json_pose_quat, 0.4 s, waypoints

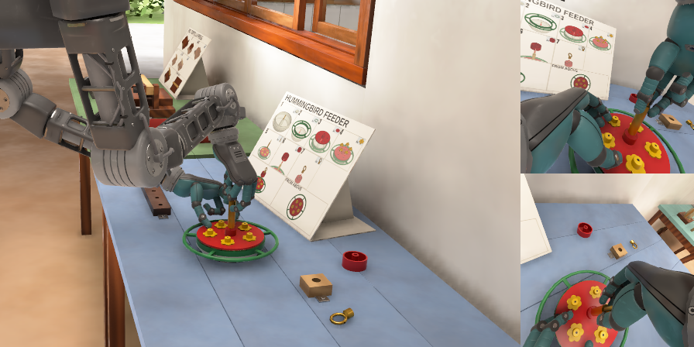R 429 -71 117, -5 26 -96, 21 -94 -27, 14, tips 14 30 126, 24 59 125, 5 58 125, -10 43 56. L 430 -19 56, 2 -78 -62, -99 5 -10, 51, tips 15 -14 125, 24 -80 125, 6 -79 126, -10 -40 66. Base. Camera -280 -1199 640, 54 78 -32, 83 -55 6
{"right": {"position": [0.429, -0.071, 0.117], "rotation": [0.135, -0.985, -0.110, 0.009], "gripper": 0.014, "thumb": [0.014, 0.030, 0.126], "index": [0.024, 0.059, 0.125], "middle": [0.005, 0.058, 0.125], "ring": [-0.010, 0.043, 0.056]}, "left": {"position": [0.430, -0.019, 0.056], "rotation": [0.282, 0.605, -0.667, 0.330], "gripper": 0.051, "thumb": [0.015, -0.014, 0.125], "index": [0.024, -0.080, 0.125], "middle": [0.006, -0.079, 0.126], "ring": [-0.010, -0.040, 0.066]}, "base": [0.000, 0.000, 0.000]}

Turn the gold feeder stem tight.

{"right": {"position": [0.429, -0.069, 0.117], "rotation": [0.112, -0.826, -0.548, 0.072], "gripper": 0.021, "thumb": [0.015, 0.028, 0.125], "index": [0.024, 0.064, 0.125], "middle": [0.006, 0.064, 0.126], "ring": [-0.010, 0.041, 0.063]}, "left": {"position": [0.425, -0.016, 0.041], "rotation": [0.281, 0.611, -0.669, 0.318], "gripper": 0.059, "thumb": [0.001, -0.010, 0.124], "index": [0.024, -0.081, 0.125], "middle": [0.002, -0.088, 0.128], "ring": [-0.010, -0.041, 0.066]}}
